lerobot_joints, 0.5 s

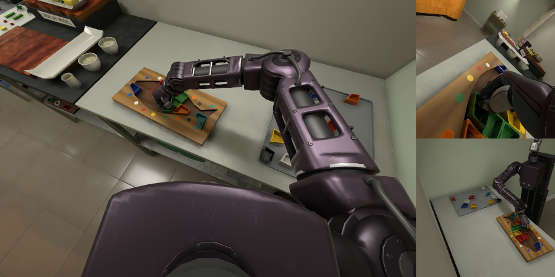R joints 85 -1 -104 83 74 -39 21, 446 218 40, 0 2 -100, 32 95 2, 0, tips 11 34 104, 20 45 105, 5 45 105, -9 36 47, -18 35 43. Torso joints 669. Base. Camera 111 6 507, 41 4 -91, 11 -99 0
{"j1.pos": 84.9, "j2.pos": -0.9, "j3.pos": -104.4, "j4.pos": 83.0, "j5.pos": 73.7, "j6.pos": -38.7, "j7.pos": 21.3, "grip.pos": 0, "thumb_x.pos": 11.4, "thumb_y.pos": 34.0, "thumb_z.pos": 104.3, "index_x.pos": 20.3, "index_y.pos": 44.6, "index_z.pos": 104.9, "middle_x.pos": 4.7, "middle_y.pos": 44.7, "middle_z.pos": 105.2, "ring_x.pos": -8.9, "ring_y.pos": 35.7, "ring_z.pos": 46.9, "little_x.pos": -18.3, "little_y.pos": 35.1, "little_z.pos": 42.6, "t1.pos": 668.7, "forward.pos": 0.0, "left.pos": 0.0, "turn_left.pos": 0.0}

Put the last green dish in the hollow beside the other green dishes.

{"j1.pos": 84.3, "j2.pos": -0.4, "j3.pos": -104.8, "j4.pos": 83.2, "j5.pos": 73.0, "j6.pos": -38.2, "j7.pos": 21.3, "grip.pos": 0, "thumb_x.pos": 12.0, "thumb_y.pos": 49.0, "thumb_z.pos": 98.3, "index_x.pos": 18.3, "index_y.pos": 37.2, "index_z.pos": 101.9, "middle_x.pos": 4.4, "middle_y.pos": 36.7, "middle_z.pos": 101.2, "ring_x.pos": -9.1, "ring_y.pos": 35.9, "ring_z.pos": 46.7, "little_x.pos": -18.0, "little_y.pos": 35.1, "little_z.pos": 42.5, "t1.pos": 668.7, "forward.pos": 0.0, "left.pos": 0.0, "turn_left.pos": 0.0}
